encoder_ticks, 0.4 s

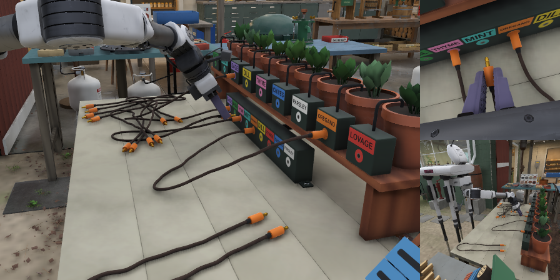R joints 47 103 -100 107 -111 63 71, 843 36 72, 53 -3 -85, -5 -100 0, 12. Torso joints 587. Base. Camera 545 -944 388, 24 90 -36, 97 -26 0
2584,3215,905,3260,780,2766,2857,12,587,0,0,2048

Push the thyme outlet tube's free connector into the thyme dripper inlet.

2631,3253,968,3197,887,2760,2699,0,587,0,0,2048
